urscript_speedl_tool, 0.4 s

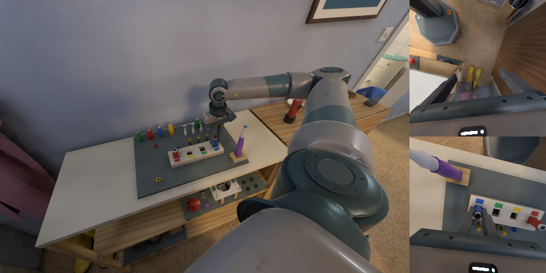R 51 530 514, 0 100 0, -91 0 -42, 25. L -634 342 -116, 0 100 0, -72 0 -70, 128. Base. Head -44 44. Camera 598, 0 70 72, 100 0 0

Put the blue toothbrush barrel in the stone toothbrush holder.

speedl(in_tool([0.000, 0.000, 0.029, 0.00, 0.00, 0.00]), a=5) # right
rq_move(255) # right
speedl(in_tool([0.000, 0.000, 0.000, 0.00, 0.00, 0.00]), a=5) # left
rq_move(0) # left
set_base([0.000, 0.000, 0.000])
set_head([0.00, 0.00])
